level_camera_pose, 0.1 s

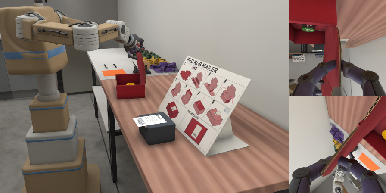R -31 237 1385, 34 43 84, -66 74 -12, 2, tips 0 -12 146, 0 7 146. L -46 332 1586, 39 41 -83, 91 0 42, 0, tips 0 5 145, 0 -8 146. Base. Camera 502, 0 35 94, 100 0 0
R492559596534543584434574488002t500500500i500500500 L488583646539541417591500542000t500500500i500500500 B500500500

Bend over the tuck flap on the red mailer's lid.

R490561596540534585447585491000t500531480i500459467 L489583647539541417590500543000t500471480i500541468
